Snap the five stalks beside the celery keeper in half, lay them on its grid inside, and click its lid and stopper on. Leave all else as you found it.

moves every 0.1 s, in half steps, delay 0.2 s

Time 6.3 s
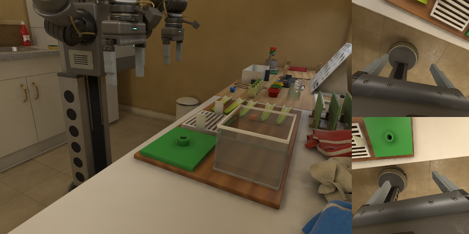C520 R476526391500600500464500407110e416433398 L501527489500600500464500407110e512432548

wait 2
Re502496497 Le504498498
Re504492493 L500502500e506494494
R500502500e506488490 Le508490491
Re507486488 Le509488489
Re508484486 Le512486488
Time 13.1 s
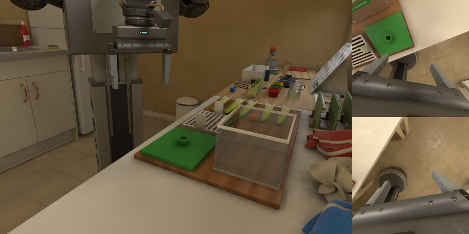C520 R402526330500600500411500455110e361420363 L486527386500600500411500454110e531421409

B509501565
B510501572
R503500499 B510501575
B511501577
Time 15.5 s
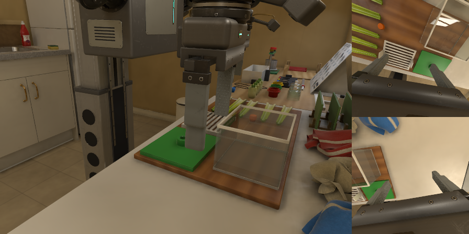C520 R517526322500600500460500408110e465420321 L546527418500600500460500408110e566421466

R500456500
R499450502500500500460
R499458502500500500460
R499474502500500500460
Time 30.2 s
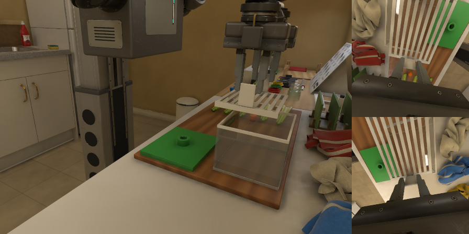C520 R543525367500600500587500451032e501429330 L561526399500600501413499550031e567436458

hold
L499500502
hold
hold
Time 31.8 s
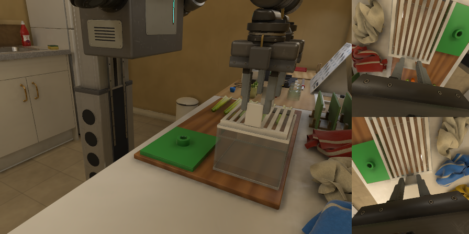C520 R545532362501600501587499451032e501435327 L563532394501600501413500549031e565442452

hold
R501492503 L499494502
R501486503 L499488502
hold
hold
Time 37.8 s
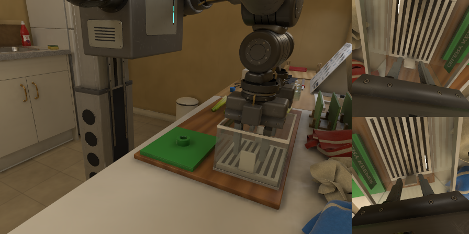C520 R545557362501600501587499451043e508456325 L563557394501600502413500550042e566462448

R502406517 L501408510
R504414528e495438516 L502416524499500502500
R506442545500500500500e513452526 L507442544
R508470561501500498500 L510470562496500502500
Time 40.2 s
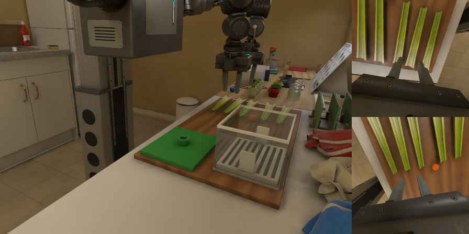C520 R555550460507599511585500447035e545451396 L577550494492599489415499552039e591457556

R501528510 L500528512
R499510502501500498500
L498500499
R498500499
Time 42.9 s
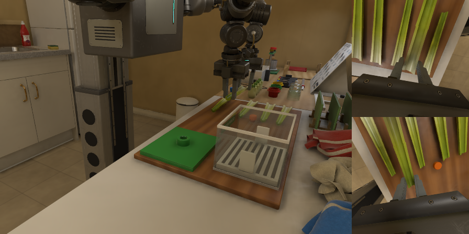C520 R554551455509599511582499442022e547464392 L576551490494599487411500547034e592461556

R486456473499520502500e485442477 L491456483500478500500
R491474492499514502500e491460495 L493476496499486502500
R497490498499508502500e496478502 L497488501
Re498490503 L500496500500496500500
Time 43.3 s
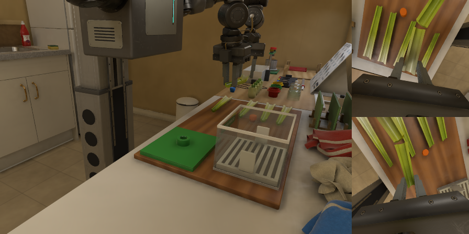C520 R551538447510599510573499432021e544450383 L573538483496599487406500535033e593449547

R500500500 L500500500500498500500
hold
hold
R500488493 L500488493500502500500
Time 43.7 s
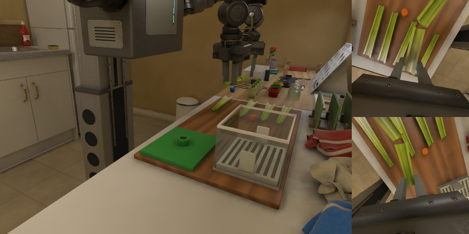C520 R551538447510599510572500430021e543447384 L573538483495599487405500532033e593448548

R499476481 L498478483500506500500
R499472462 L498474464500510500500
R497478445502498501500 L495478446500514500500
R496488424 L494486424500516500500
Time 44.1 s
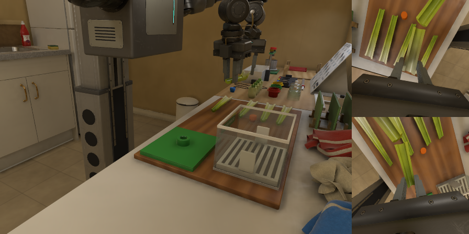C520 R551535445510599509572499430021e542446382 L573535482495599486406500535033e593447547

R497496406500498500500 L493494410500518500500
R497500391500498500500 L492500395500520500500
R495500386e447500392 L491500388500520500500e504492382
R493500382500498500500e437500394 L489500384500520500500e497492380
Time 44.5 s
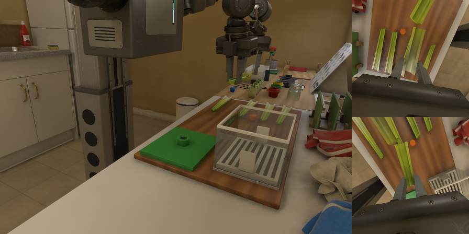C520 R550533429510599510573500431021e537444367 L572533466493599487411500545033e595444532

R494500385e433504400 L490498387498520499500e490496387
R496500384500498500500e429508405 L490500387498518499500e483502388
R497500387e426508412 L491498386498514499500
R498500392500498500500e428508425 L489500384498510499500
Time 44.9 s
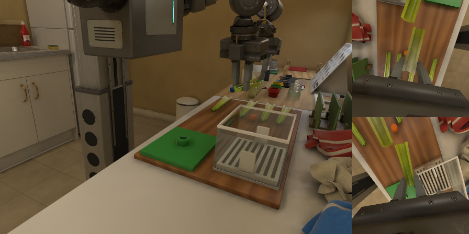C520 R549533405510599511573500432021e526445346 L570533443492599489418500557033e595443509

R502500399e433508437 L485500384498508499500
R505500408e442506452 L484500386
R510500416 L482498385
R511500423 L480498388
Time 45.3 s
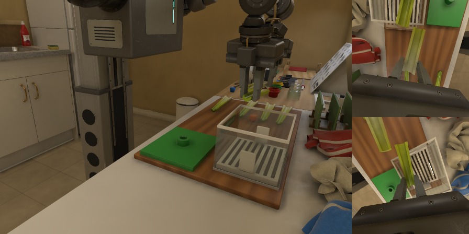C520 R550533384509599511574501433021e511446330 L568533420491599489422500563033e589444487

R511500430 L478500392
R513500443 L478500403
R514502457 L482502420
R511514474 L488514446
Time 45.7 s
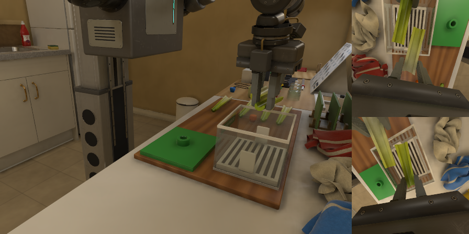C520 R552533369509599511574501433021e502448323 L564533397491599489422500563033e579446466

R506530485 L493532468
R503560495 L496560486
R503584499 L500584496
R502600501e518558501 L500598500e499564486
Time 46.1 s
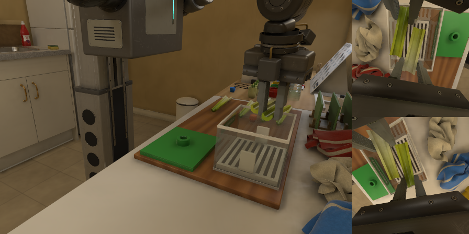C520 R554537363509599511574500433021e500450321 L562537387491599489422500563033e571449455

R502598501 L500598500e498558487
R499578502 L497578501e494550490
R499552502 L497554501
R499532502 L497532501
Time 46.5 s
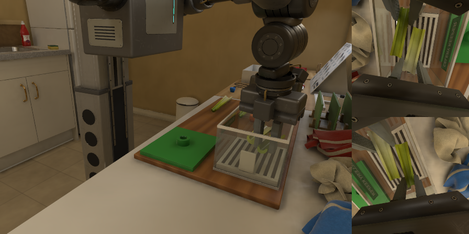C520 R554556363509599511574501433021e503461321 L562556387491599489422500563033e571461452

R502516501500500500510 L500516500500500500510
R501508503500500500508 L500508500500500500508
R502504501
L500500500
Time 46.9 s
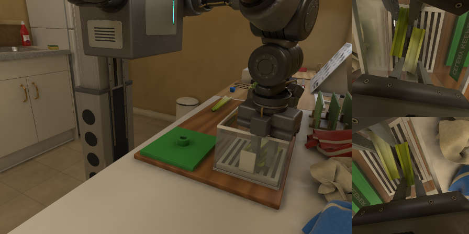C520 R554563363509599511574501433021e504467321 L562562387491599489422500563033e570467451

hold
hold
hold
hold
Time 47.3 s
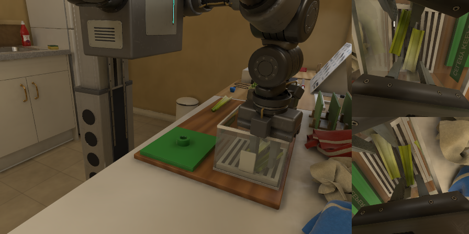C520 R554563363509599511574501433029e505468321 L562563387491599489422500563041e570468451

R499482502 L499482502
R499460502 L499462502
R499432502 L501432503
R499412506 L501412505
R503398515e494432506 L504400516
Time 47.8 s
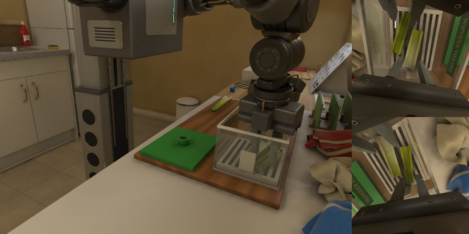C520 R554556363509599511574500433029e504463321 L562556387491599489422500563041e571463452

R504402528500498500500e502432513 L507404532
R508424546e516446521 L513426552502498501500
R509450563500496500500e531464530 L521450570502496501500
R512478579499496502500 L524478589
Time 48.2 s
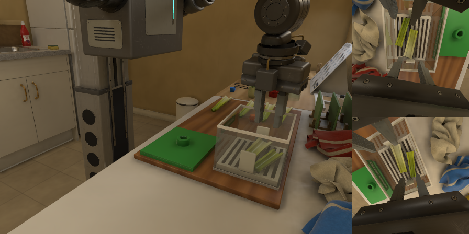C520 R554537369510599511575500434029e504451323 L563537393492599489422501562041e575450460

R516492591499494502500 L528492602499496502500e557484592
R517500598500494500500 L530500611499496502500e557488603
R517500601500494500500 L531500613500494500500
R514500603500494500500 L529500617
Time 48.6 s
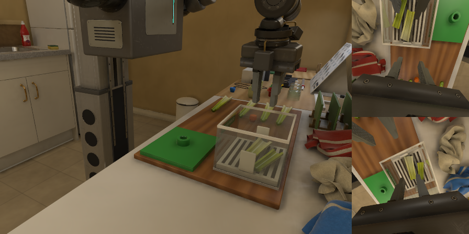C520 R557534386509599511577500436029e515448333 L568534412492599488420500560041e586446478

R515500601500492500504 L528500614502496501504
R515500601e557494573 L530500615502496501500
R516500602503494499500e552492577 L530500615502496501500
R516498602501494498500e550496581 L530500615502496501500e515494613
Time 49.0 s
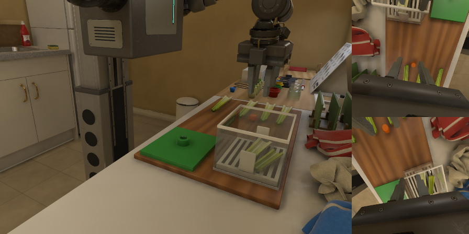C520 R560534403508599511580500440031e525448343 L573534432492599488418500558045e592445494

R516498600500492500500e546502583 L528500614502496501500e509494614
R514500599500492500500e544502586 L529500612500496500500e501500617
R514502599500494500500e539502588 L529502612500496500500e496504618
R514508599500494500500e535508590 L530510611500494500500
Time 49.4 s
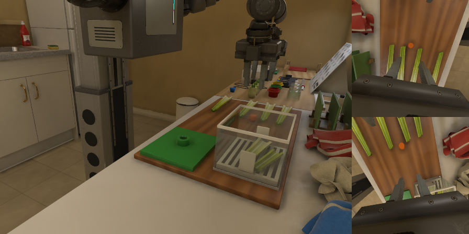C520 R563534427508599512583500444033e537447364 L580534458492599488417500555045e596445523

R515520597500494500500e532520588 L529520608
R514546587e528536582 L526544599502496501500
R511568576501496498500e525550573 L521568587502496501500
R510586562501496498500e521562563 L518586571
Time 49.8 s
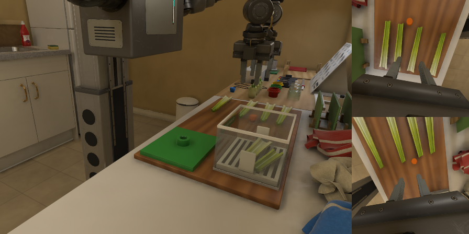C520 R566537444507599512585500447033e542449378 L585537478492599487415500553045e594447541

R509590552501496498500e516566556 L517592559501498498500
R506576536 L512578542501498498500
R503556523500498500500 L507556527
R501528510 L502526513
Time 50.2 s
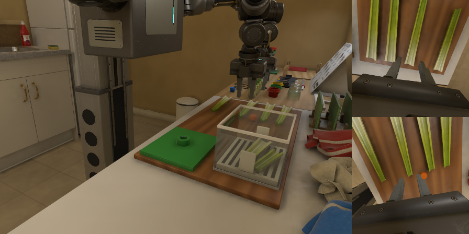C520 R568554456507599512586500449033e547460392 L588554491492599488414500551045e592458554

hold
hold
L498500499
hold
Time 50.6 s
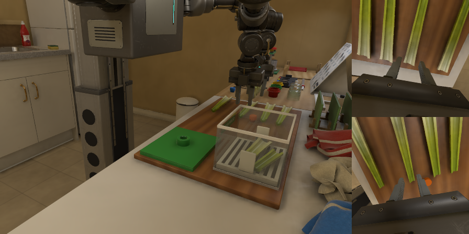C520 R568559458507599512586500449033e547466396 L589559494493599488414500551045e592463557

R500508500 L498510499
R500524500 L499524497
R498538499 L498536496
R498544499 L499540497
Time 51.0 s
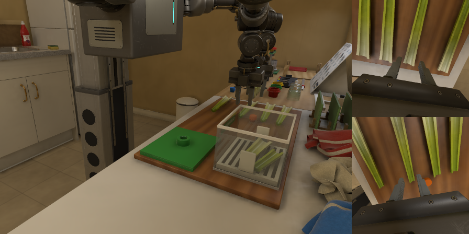C520 R568560458507599512586500449033e547466396 L589561494493599488414500551045e592464557

R499538497 L498536499
R500526500 L500526500
R500514500501500498482 L499514502500500500482
hold
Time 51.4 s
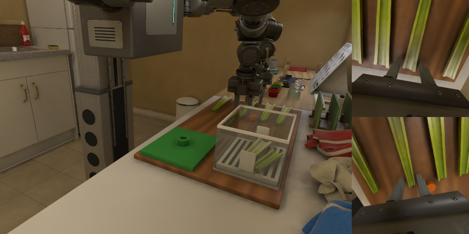C520 R568568458507599512586500449033e547472397 L589568494493599488414500551045e593469555

L498502499
hold
R500500500
hold
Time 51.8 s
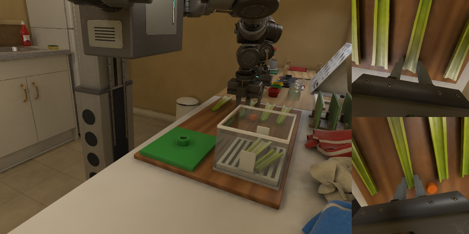C520 R568569458507599512586500450019e547474397 L589569494493599488414500551032e593470555

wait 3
R500482500 L500484500
R500462496500502500500 L499462495
R495434474500506500500e498446468 L495434474500494500500e504454481
R488416449500512500500e493434445 L490414450500488500500
R486404434502518501500e486426425 L487402432500482500500
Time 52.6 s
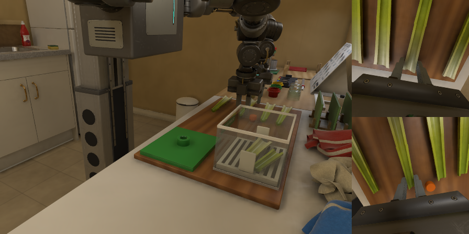C520 R568566458507599512586500449019e547471396 L589566493493599488414500551032e593468555

R484404428502520501500 L485404431500480500500
R483416439500522500500 L487418444500478500500
R484434456499522502500 L489434463500476500500
R487458474499520502500 L493458484500478500500
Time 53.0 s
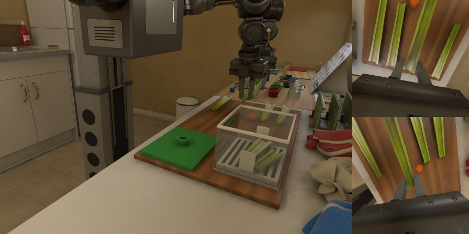C520 R565548446509599512582500442020e545457383 L586548482494599488410500543032e594455547

R492476490499514502500 L493476496500486500500
R496490500 L497490501500492500500
L500496500
R500500500500502500500
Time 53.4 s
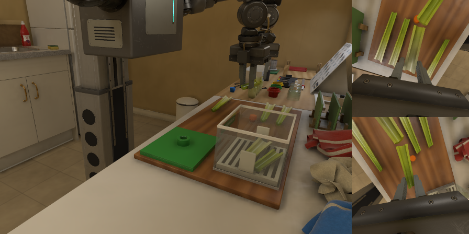C520 R563538440510599510574500433019e542451377 L584538477496599487405500532032e594449543

hold
R498500499
hold
R499494495 L498494496500502500500
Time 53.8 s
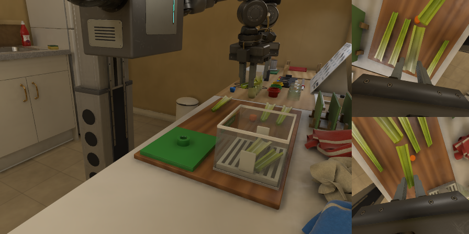C520 R563538440510599510573500431019e542450377 L584538477496599487405500530032e594449543

R498482487 L495482488500504500500
R497474470500498500500 L489474475500508500500
R493476449 L482474459500514500500
R490484427 L475482439500518500500
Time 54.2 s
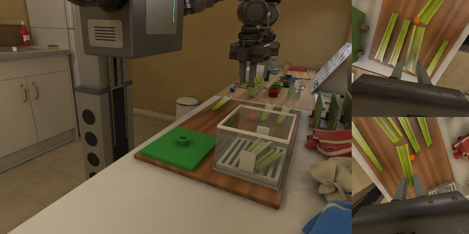C520 R563536439510599510573500431019e542449376 L584537476496599487405500531032e594448542

R488492407502500501500e462490415 L471490420499522502500e507484414
R484498393502498501500 L467498406499522502500e504486398
R484500386 L466498401500522500500
R480500384 L462500399500522500500
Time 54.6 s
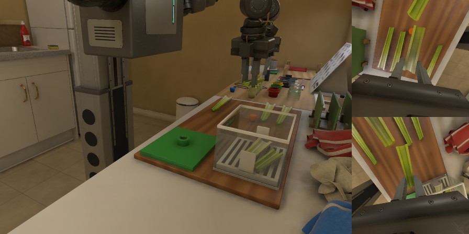C520 R561533426510599510573500432019e536447363 L580533465494599487409500542032e595444530

R481500387 L462498399500522500500
R480500388 L465500398497518501500
R482500389499498502500e429500423 L465500394497516501500
R485500396e432498434 L464500391498510499500
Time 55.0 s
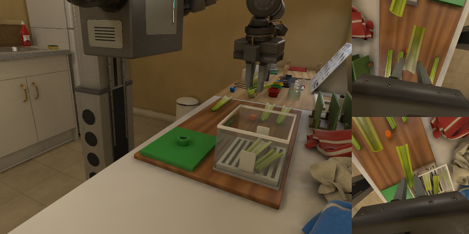C520 R557533403510599511574500433019e524447343 L573533445492599489417499556032e595443508

R489500408e437500445 L462498392500506500500
R490500418 L460498391
R494498424 L460498391e449502398
R496500432 L461498393498500499500e444500402
